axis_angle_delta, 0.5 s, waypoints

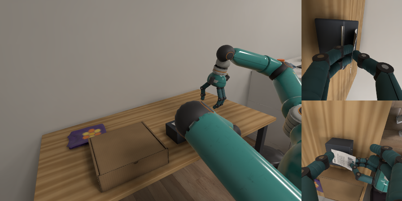R 441 -353 1005, 23 1 -97, -89 41 -21, 66, tips 0 -42 146, 12 41 147, -12 41 147. L 505 -253 902, 83 -45 -34, 30 -16 94, 0, tips 0 8 145, 12 -4 146, -12 -6 146. Base. Camera 248 439 1362, 52 -76 -39, -84 -53 -9

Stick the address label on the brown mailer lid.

right gripper: 6.6; thumb: 0.0 0.0 0.0; index: 0.0 0.0 0.0; middle: 0.0 0.0 0.0
left position: 0.2 -0.2 0.7; rotation: 0.42 0.91 0.00 3.1; gripper: 0.0; thumb: 0.0 -0.9 -0.4; index: 0.0 0.8 -0.4; middle: 0.0 0.6 -0.2
base: 0.0 0.0 0.0
